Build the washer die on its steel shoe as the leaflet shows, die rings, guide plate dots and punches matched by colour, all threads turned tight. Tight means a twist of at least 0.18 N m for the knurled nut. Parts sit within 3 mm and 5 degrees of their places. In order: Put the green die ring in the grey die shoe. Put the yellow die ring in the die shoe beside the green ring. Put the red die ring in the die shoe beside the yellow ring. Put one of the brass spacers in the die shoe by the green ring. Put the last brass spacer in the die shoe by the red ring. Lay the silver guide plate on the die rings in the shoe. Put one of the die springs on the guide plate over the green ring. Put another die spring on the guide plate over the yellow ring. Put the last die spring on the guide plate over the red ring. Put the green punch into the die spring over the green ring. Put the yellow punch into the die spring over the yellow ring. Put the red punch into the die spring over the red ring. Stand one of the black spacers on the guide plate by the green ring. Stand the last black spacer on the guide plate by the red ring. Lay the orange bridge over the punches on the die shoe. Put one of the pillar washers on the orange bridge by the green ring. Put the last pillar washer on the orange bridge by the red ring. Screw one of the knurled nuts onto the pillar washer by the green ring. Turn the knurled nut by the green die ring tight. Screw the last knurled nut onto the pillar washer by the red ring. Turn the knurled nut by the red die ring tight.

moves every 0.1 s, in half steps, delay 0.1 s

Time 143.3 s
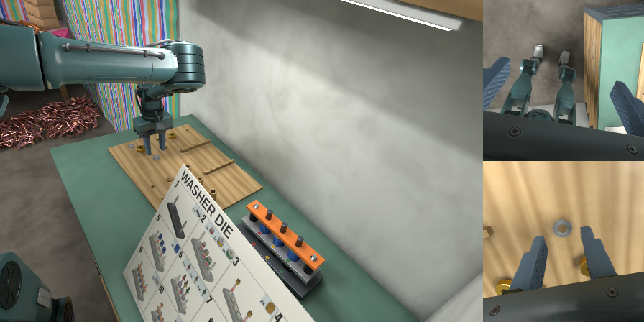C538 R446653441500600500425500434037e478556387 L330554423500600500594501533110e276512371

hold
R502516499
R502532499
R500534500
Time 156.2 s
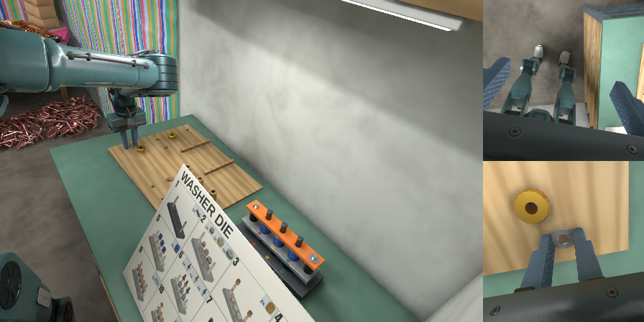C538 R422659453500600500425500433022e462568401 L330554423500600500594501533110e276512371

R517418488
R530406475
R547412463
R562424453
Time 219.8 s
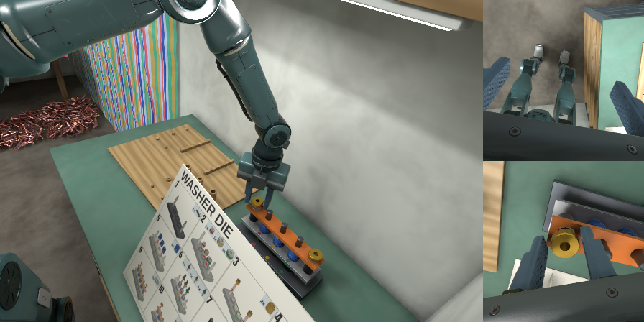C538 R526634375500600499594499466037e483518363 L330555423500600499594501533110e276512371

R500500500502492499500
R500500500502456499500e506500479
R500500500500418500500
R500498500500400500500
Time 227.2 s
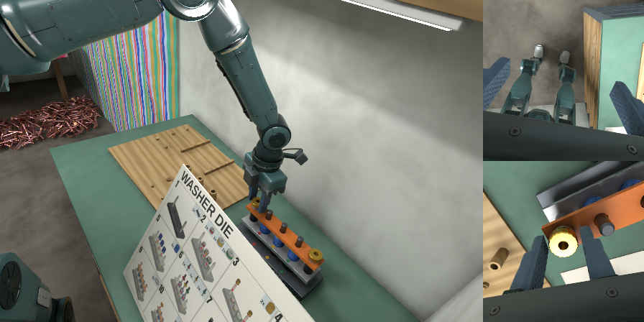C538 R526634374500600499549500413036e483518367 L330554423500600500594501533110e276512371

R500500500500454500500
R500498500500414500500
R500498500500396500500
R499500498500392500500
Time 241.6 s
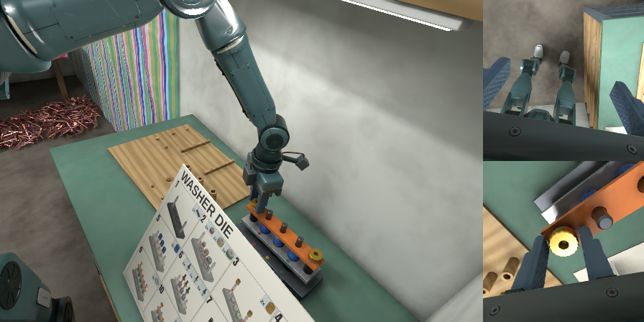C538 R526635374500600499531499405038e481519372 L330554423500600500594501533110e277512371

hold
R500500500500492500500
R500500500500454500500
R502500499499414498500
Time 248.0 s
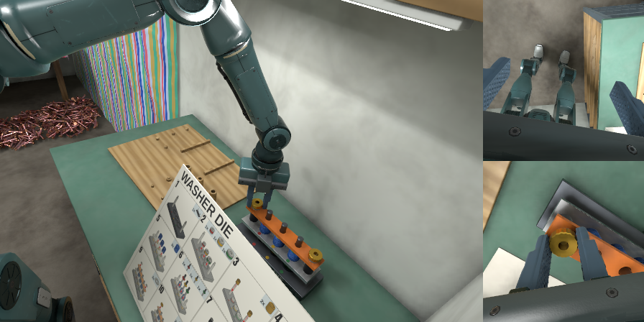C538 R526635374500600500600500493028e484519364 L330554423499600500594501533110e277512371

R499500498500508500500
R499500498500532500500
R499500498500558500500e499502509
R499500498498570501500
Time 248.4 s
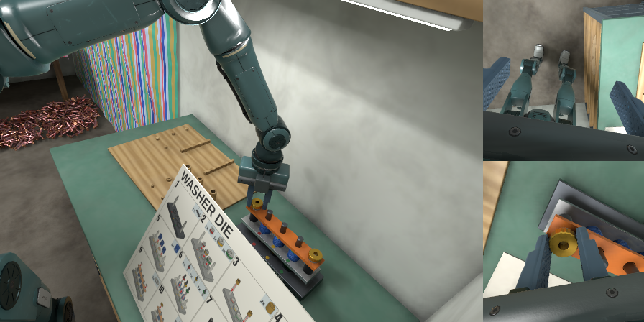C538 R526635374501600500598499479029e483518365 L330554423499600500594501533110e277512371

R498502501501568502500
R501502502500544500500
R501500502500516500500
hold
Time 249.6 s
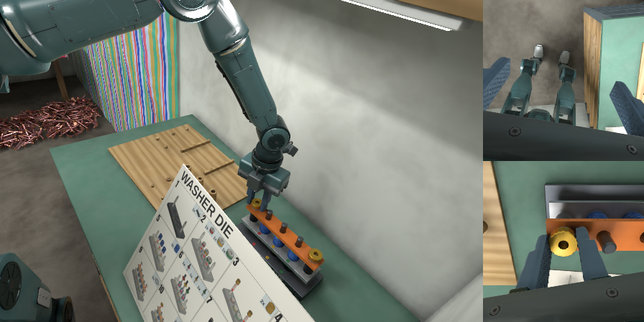C538 R526635374500600500581499442028e482519368 L330554423500600500594501533110e277512371

R498502501501570502500
R497502499500544500500
R498502501500516500500
hold
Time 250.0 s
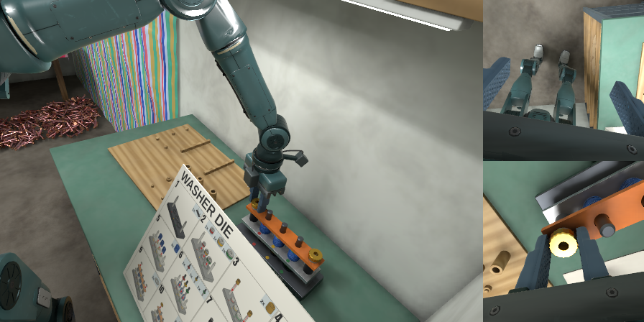C538 R526635374500600500546500411029e481520372 L330554423499600500594501533110e277512371

hold
R498500501500520500500
R498502501500536500500
R499502503500526500500
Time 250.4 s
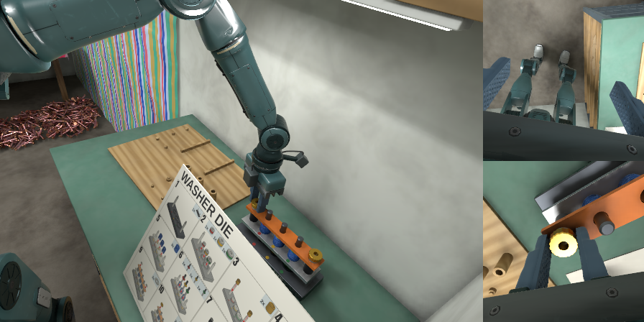C538 R526635374500600499538499407028e481520372 L330554423499600500594501533110e277512371

hold
hold
R499500503501504502512
hold
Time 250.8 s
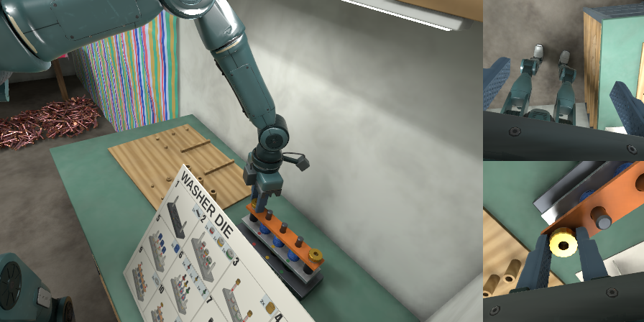C538 R526635374500600499528499404028e481520373 L330554423500600500594501533110e277512371

hold
hold
R499496498e496498508
R496474499500496500500e486480515
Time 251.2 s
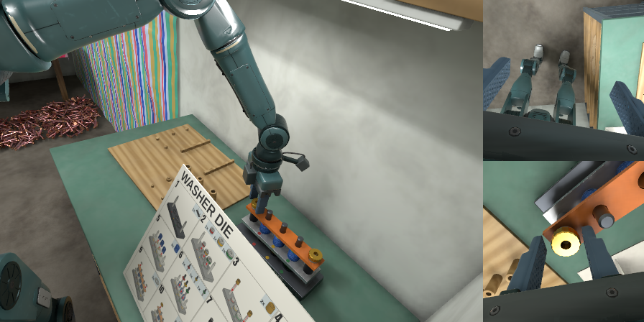C538 R526635375500600499527500404040e481520373 L330554423500600500594501533110e277512371

R489448504500490500500e475456513
R470436512502478499500e467438507
R451440519500470500500e460432505
R436456524500466500500
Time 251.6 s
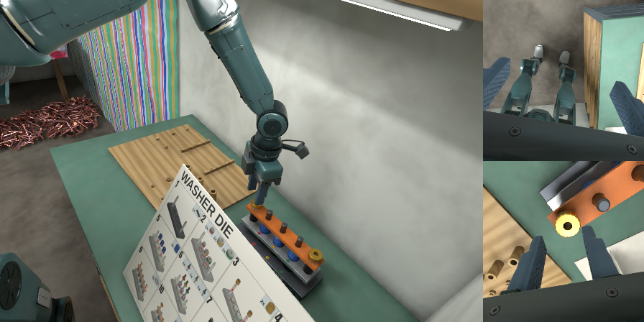C538 R522626375500600500535500406040e476512375 L330555423499600499594501533110e277512371

R427474527500466500500
R431488526500474500500
R444496521500484500500
R468500513
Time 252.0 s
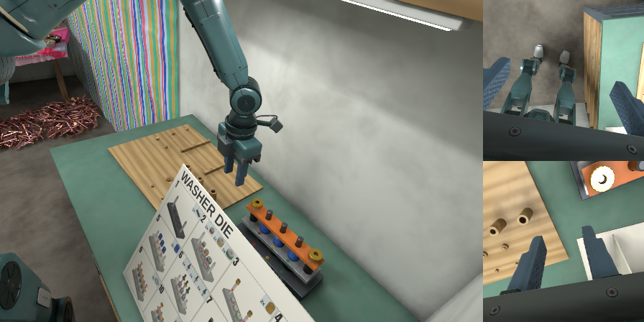C538 R508619381501600500555500417040e468500376 L330554423499600499594501533110e277512371

R489502504
hold
hold
hold
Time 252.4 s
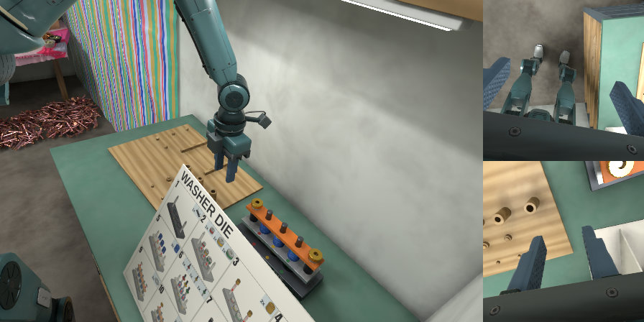C538 R504619383500600500558500418040e467499377 L330554423499600500594501533110e277512371

hold
hold
hold
hold
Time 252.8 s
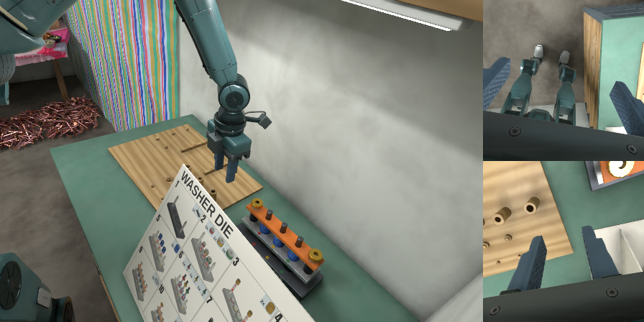C538 R504619383500600500558500418040e467499377 L330554423500600500594501533110e277512371

hold
hold
hold
hold
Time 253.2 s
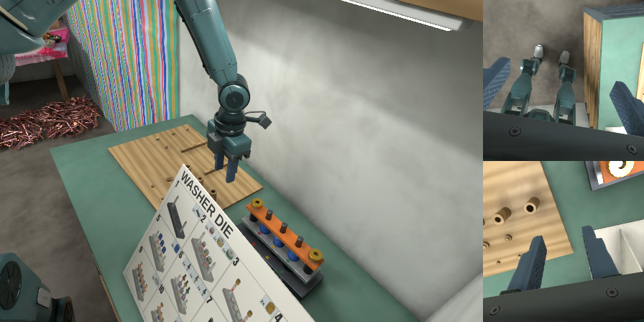C538 R504619383500600500558500418040e467499377 L330554423500600500594501533110e277512371

done
